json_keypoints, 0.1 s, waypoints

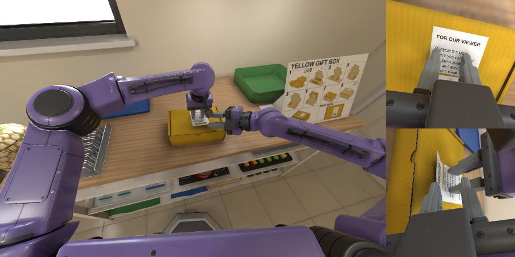R 481 -93 119, 47 80 -39, 44 17 88, 31. L 539 -46 91, 21 1 -98, 10 -99 1, 30. Base. Head -3 50. Camera 125 -4 496, 64 -3 -77, -5 -100 0
{"right": {"points": [425.1, -188.4, 165.2, 470.0, -97.1, 96.7, 492.4, -88.7, 141.2]}, "left": {"points": [514.6, -47.5, 208.2, 542.0, -70.9, 91.0, 536.9, -20.7, 90.6]}, "base": [0.0, 0.0, 0.000], "head": [-0.053, 0.879]}

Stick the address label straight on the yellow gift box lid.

{"right": {"points": [420.3, -187.8, 165.7, 470.6, -99.9, 96.6, 481.4, -83.9, 143.0]}, "left": {"points": [515.3, -47.9, 198.3, 542.5, -70.8, 80.9, 537.5, -20.6, 80.8]}, "base": [-0.1, 0.0, 0.000], "head": [-0.045, 0.878]}
